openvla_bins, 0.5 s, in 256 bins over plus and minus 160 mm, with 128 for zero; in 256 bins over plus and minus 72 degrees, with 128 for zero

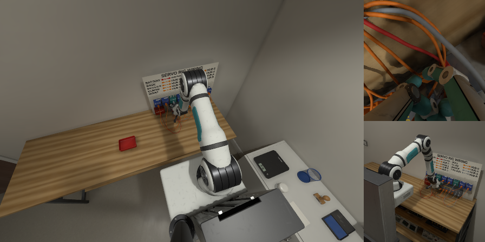R -50 -99 1152, -21 -7 97, -25 -96 -13, 35, tips 0 28 100, 10 -5 147, 16 19 107, -16 18 107, -9 -6 147. Camera 950, 0 -57 -82

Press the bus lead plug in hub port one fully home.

130 134 125 128 128 128 57 128 128 128 127 128 128 128 128 128 128 128 128 128 128 128
